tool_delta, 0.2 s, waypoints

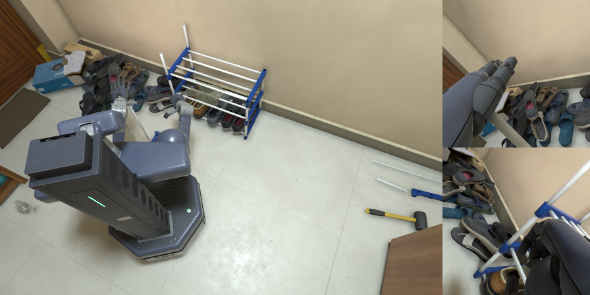R -340 1232 962, -17 94 30, -44 -34 83, 19, tips 17 23 107, 17 71 108, 6 43 74, -10 40 66, -21 39 59. L -577 1093 927, -13 88 47, 26 48 -84, 29, tips 56 -104 74, 27 -143 97, 4 -153 102, -18 -145 97, -40 -123 85. Base. Camera 1586, -5 88 48, 100 5 0

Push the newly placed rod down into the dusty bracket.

R500500501500500500501t500500500i500501500m500500499r500500500l500500500 L497508521499499500499t500500500i500500500m500500500r500500501 B500500500
